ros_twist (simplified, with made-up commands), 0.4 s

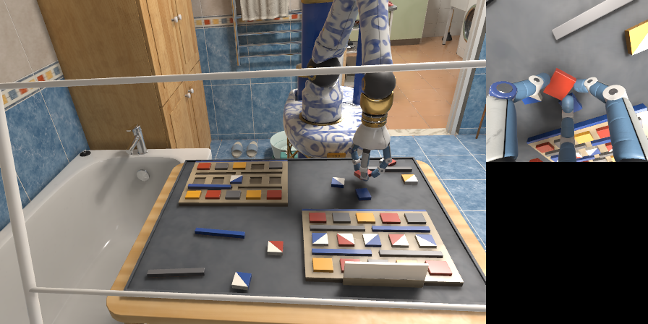R 412 97 51, 1 0 -100, 82 57 0, 31, tips 0 -34 147, 15 10 146, -15 10 146. Base. Camera 1232 -104 593, -84 -14 -52, -12 99 -8

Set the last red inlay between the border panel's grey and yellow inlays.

twist: {linear: {x: -0.047, y: -0.236, z: 0.014}, angular: {x: 0.01, y: 0.00, z: -0.45}}
gripper: {position: 0.016}
thumb: {thumb_x: 0.000, thumb_y: 0.000, thumb_z: 0.000}
index: {index_x: -0.001, index_y: -0.003, index_z: 0.002}
middle: {middle_x: 0.001, middle_y: -0.002, middle_z: 0.001}
cmd_vel: {linear: {x: 0.000, y: 0.000}, angular: {z: 0.000}}
